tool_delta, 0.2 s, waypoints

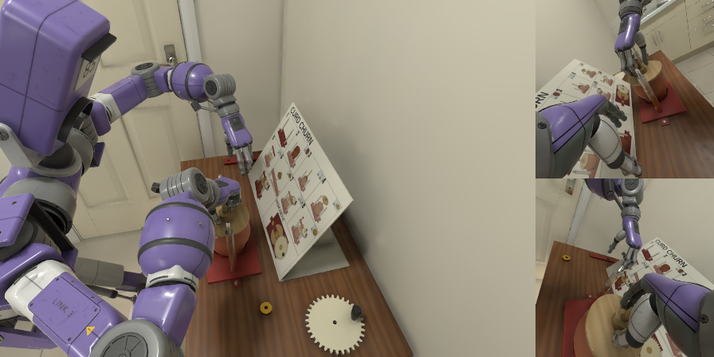R -108 597 532, 5 100 7, 46 -9 88, 45, tips 15 16 124, 23 77 125, 6 77 125, -10 40 65. L -92 606 739, 0 100 0, -53 0 84, 74, tips 15 -3 126, 23 -94 127, 5 -89 128, -11 -44 99. Base. Camera 740, 0 68 74, 100 0 0

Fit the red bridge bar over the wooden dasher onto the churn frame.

R500500500500500500501t500500500i500500500m500500500r500500501 L500500500500500500522t500515497i501488497m501482497r500502471 B500500500
